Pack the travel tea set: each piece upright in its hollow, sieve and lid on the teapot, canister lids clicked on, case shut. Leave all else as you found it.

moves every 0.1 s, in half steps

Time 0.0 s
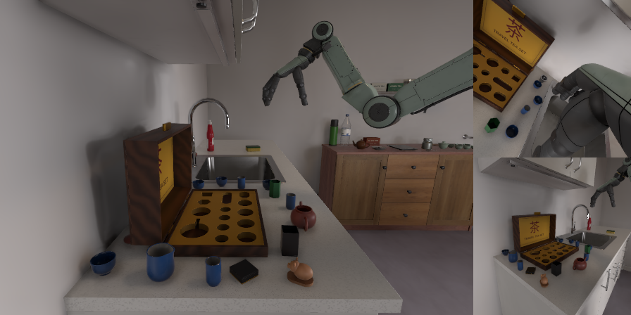C513 R544503483500600500400500503115t519487648i527625649m505626650r484626645e615510449

hold
Rm500498500
Ri497500500m500477498r500488501
Ri495500500m501448482r500451492
Ri493500499m502435455r502430465
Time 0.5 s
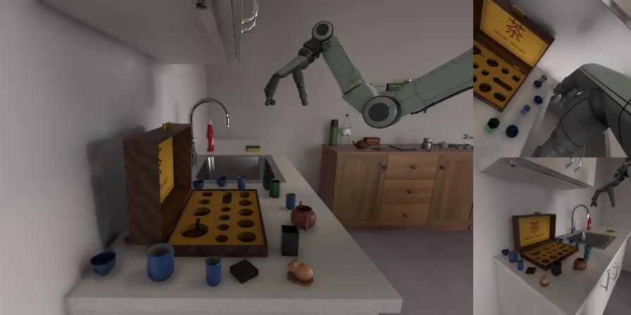C513 R544503483500600500400500503099t519487648i524624649m506587641r483594644e615510449

Rm502452449r503439437
Rm502479463r504471444
Rm501495485
Rm501498492r500500491
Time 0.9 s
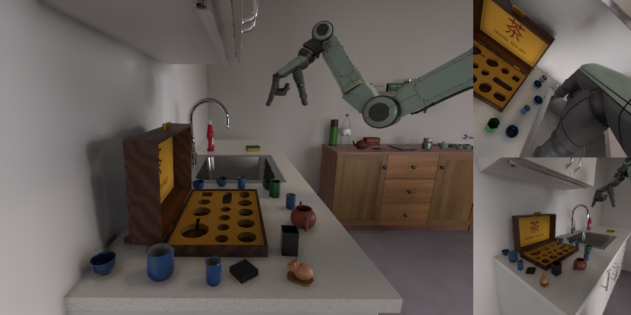C513 R544503483500600500400500503081t520487647i520621650m508553595r487549581e615510449

Rm500499494
R496510496500496500500
R489524491500492502500
R480548482502486502500
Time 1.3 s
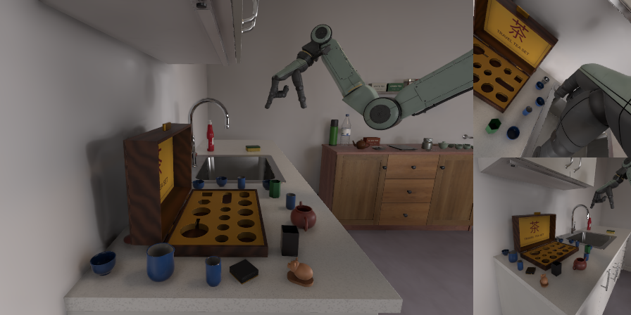C513 R542506482499600500400499499080t520487647i520621650m508552589r487549580e616512448

R476570472504478504500
R480584460505472506500
R492588451503470506500
R511584445503472506500
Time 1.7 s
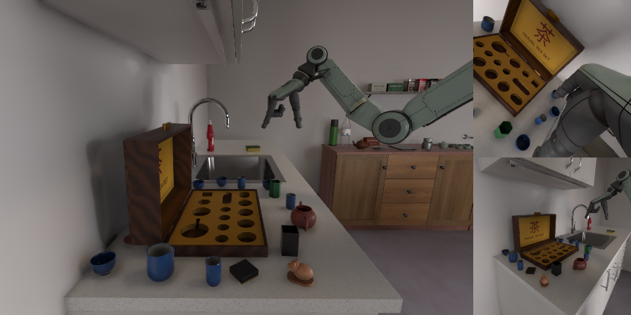C513 R539525472496600503403496478080t520487647i520621650m508552589r487549580e619522441

R529580439502474504500
R543572436502476504500
R555562435502480504500
R565554436502482502500
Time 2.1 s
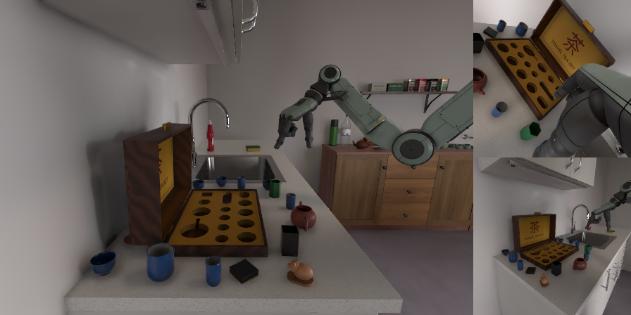C513 R549540458492600504408494461080t520487647i520621650m508552589r487549580e630535430

R569550436500484502500
R569546440500484502500
R565544442500486500500
R552536453500488500500
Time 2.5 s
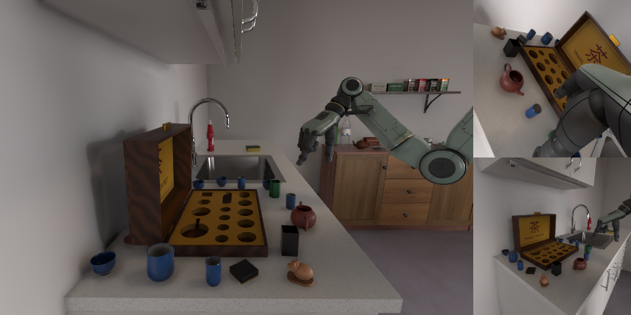C513 R564550445489599505413493451080t520487647i520621650m508552589r487549580e644546419

R535526467500492500500
R521514484498496498500
R508504495498498498500
R500500500
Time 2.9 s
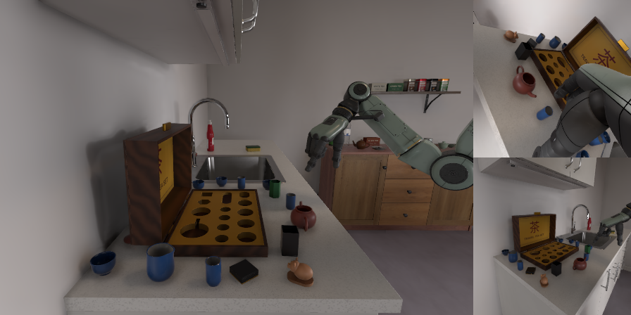C513 R568553442489599504415493449080t520487647i520621650m508552589r487549580e649549415

hold
hold
B504500500
B514500500
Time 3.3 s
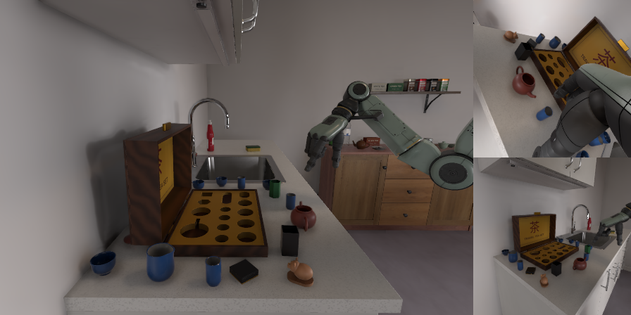C513 R567552442489599504415493449080t520487647i520621650m508552589r487549580e649549415

B528500500
B540500500
B548500500
B550500500
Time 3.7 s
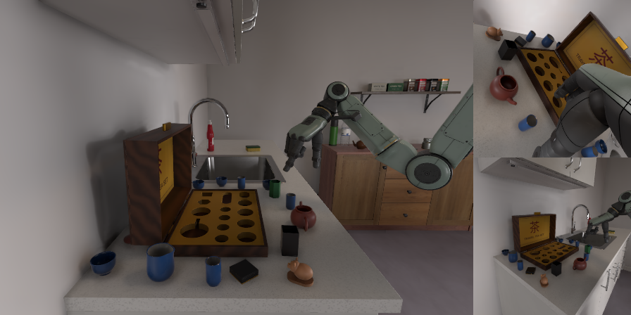C513 R548553442489599504415493449080t520487647i520621650m508552589r487549580e633549415

B549500500
B543500500
B534500500
B521500500
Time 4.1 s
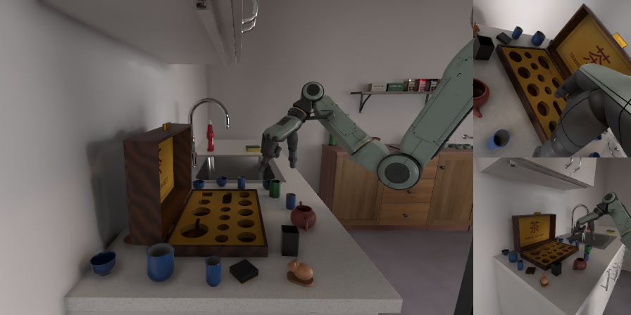C513 R530553443490599504415493449080t520487647i520621650m508552589r487549580e613549416

B508500500
hold
hold
hold
